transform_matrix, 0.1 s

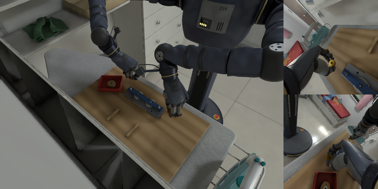R 398 -248 949, 0 0 -100, -15 99 0, 18, tips 15 31 123, 24 64 125, 6 64 124, -10 43 55, -22 42 51. L 482 -3 949, 0 0 -100, -61 -79 0, 18, tips 15 -30 124, 24 -64 125, 6 -63 125, -10 -42 56, -22 -42 51. Base. Camera 859 129 1536, -52 -36 -78, -52 85 -5
right matrix: -0.989 -0.145 -0.002 0.398 -0.145 0.989 -0.004 -0.248 0.002 -0.004 -1.000 0.949; gripper: 0.018; thumb: 0.015 0.031 0.123; index: 0.024 0.064 0.125; middle: 0.006 0.064 0.124; ring: -0.010 0.043 0.055; little: -0.022 0.042 0.051
left matrix: 0.792 -0.611 -0.001 0.482 -0.611 -0.792 0.001 -0.003 -0.001 0.000 -1.000 0.949; gripper: 0.018; thumb: 0.015 -0.030 0.124; index: 0.024 -0.064 0.125; middle: 0.006 -0.063 0.125; ring: -0.010 -0.042 0.056; little: -0.022 -0.042 0.051
base: 0.000 0.000 0.000

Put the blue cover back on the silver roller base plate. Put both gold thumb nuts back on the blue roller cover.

right matrix: -0.953 -0.304 -0.001 0.415 -0.304 0.953 -0.003 -0.239 0.002 -0.003 -1.000 0.948; gripper: 0.003; thumb: 0.016 0.042 0.120; index: 0.023 0.058 0.124; middle: 0.006 0.058 0.122; ring: -0.010 0.044 0.055; little: -0.021 0.042 0.051
left matrix: 0.880 -0.474 -0.002 0.479 -0.474 -0.880 0.001 -0.021 -0.002 0.000 -1.000 0.948; gripper: 0.003; thumb: 0.015 -0.043 0.121; index: 0.023 -0.058 0.123; middle: 0.006 -0.056 0.122; little: -0.022 -0.042 0.050
